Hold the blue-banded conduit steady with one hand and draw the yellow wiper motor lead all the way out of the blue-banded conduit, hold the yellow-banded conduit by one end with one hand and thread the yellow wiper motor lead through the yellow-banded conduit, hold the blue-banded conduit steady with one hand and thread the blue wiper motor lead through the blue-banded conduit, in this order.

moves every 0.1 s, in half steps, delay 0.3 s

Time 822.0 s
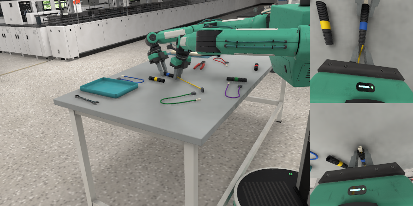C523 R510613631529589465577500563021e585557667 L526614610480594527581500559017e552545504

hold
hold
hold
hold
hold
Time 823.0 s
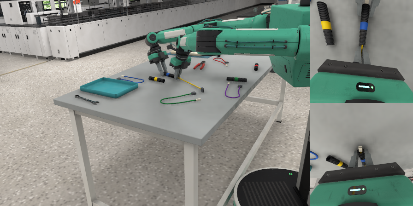C523 R510613630529589464577500563021e585557667 L526614610479593529582500558004e552545503

L498490494510504507500
L500494496504502502500
hold
L502496498
R502498496
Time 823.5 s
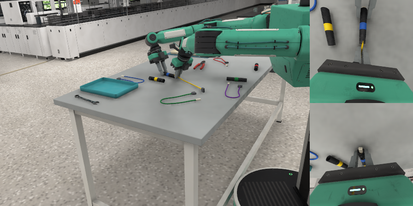C523 R510613631529589464577500563021e585557667 L526613609474588539584500554004e550545496

hold
hold
hold
hold
L502504498492498493500
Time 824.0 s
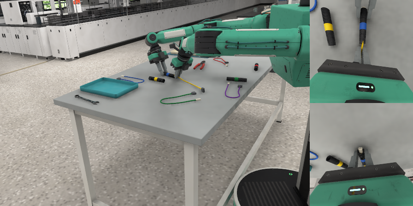C523 R510613631529589464577500563021e585557667 L526613609474588539584500554004e550545496

L502508498483496489500
L504506500487496491500
hold
hold
hold
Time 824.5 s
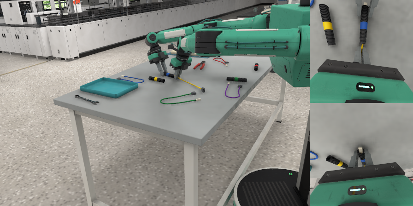C523 R510613630529589464577500563021e585557667 L526614609479592532583500556004e551545501

hold
hold
hold
hold
hold
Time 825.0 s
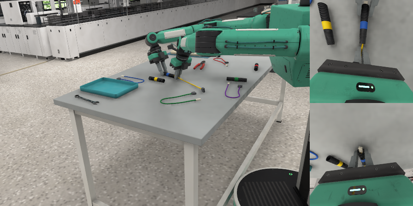C523 R510613630529589465577500563021e585557667 L526614609479592532583500556004e551545501

R502494498e494490496 L507498492502500502500
R502490498e494492496 L513498485504500502500
L515496481506500504500
L513496483506500504500
L509498489
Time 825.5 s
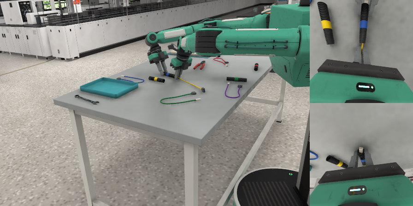C523 R510612631529589464577500563021e585556667 L527614608478592533583500556004e550544499

hold
hold
hold
hold
hold
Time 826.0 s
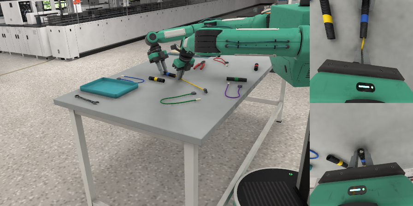C523 R510612631529589464577500563021e585556667 L528614606476591535583500556004e549544496

hold
L509498493502498502500
L515496485504498502500
L516496479504500502500
L513498481504500502500
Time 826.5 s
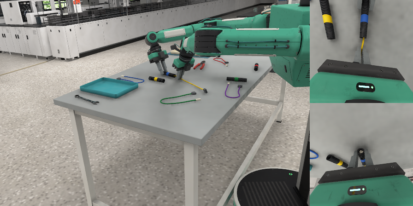C523 R510612631529589464577500563021e585556667 L529614606476590535582500557004e549544495

L509498487
hold
hold
R500496502 L506498496
hold
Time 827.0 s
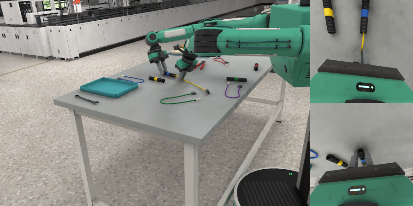C523 R510612630529589464577500563021e585556667 L531614603474589538582500557004e548543491

hold
hold
hold
hold
L500498498504500502500
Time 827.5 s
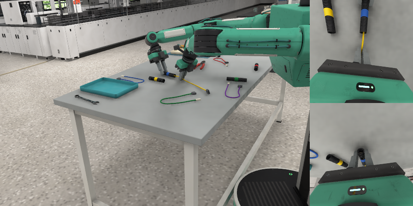C523 R510612630529589464577500563021e585556667 L531614603474589538582500557004e548543491

L496498502510500507500
L494496504511500509500
L494496504511500509500
L496496502
hold
